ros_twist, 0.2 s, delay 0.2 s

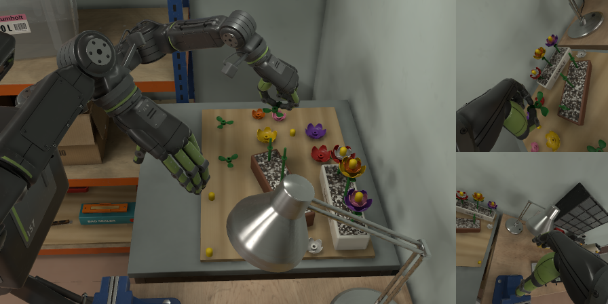R 402 -50 396, 0 0 -100, 97 -25 0, 96, tips 15 -12 123, 21 106 124, 4 106 125, -13 107 122, -28 104 102. L 570 351 210, 4 13 -99, -97 26 0, 2, tips 17 -34 106, 19 -57 108, 6 -44 65, -10 -42 58, -22 -41 53. Base. Camera 567 -610 998, -9 71 -70, 99 13 0

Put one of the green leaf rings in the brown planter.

right_twist: {linear: {x: -0.003, y: -0.001, z: 0.001}, angular: {x: 0.00, y: 0.00, z: 0.00}}
right_gripper: {position: 0.096}
right_thumb: {thumb_x: 0.000, thumb_y: 0.000, thumb_z: 0.000}
right_index: {index_x: 0.000, index_y: 0.000, index_z: 0.000}
right_middle: {middle_x: 0.000, middle_y: 0.000, middle_z: 0.000}
right_ring: {ring_x: 0.000, ring_y: 0.000, ring_z: 0.000}
right_little: {little_x: 0.000, little_y: 0.000, little_z: 0.000}
left_twist: {linear: {x: -0.002, y: -0.008, z: -0.059}, angular: {x: 0.02, y: 0.00, z: -0.05}}
left_gripper: {position: 0.000}
left_thumb: {thumb_x: 0.000, thumb_y: 0.000, thumb_z: 0.000}
left_index: {index_x: 0.000, index_y: 0.000, index_z: 0.000}
left_middle: {middle_x: 0.000, middle_y: 0.000, middle_z: 0.000}
left_ring: {ring_x: 0.000, ring_y: 0.000, ring_z: 0.000}
left_little: {little_x: 0.000, little_y: 0.000, little_z: 0.000}
cmd_vel: {linear: {x: 0.000, y: 0.000}, angular: {z: 0.00}}
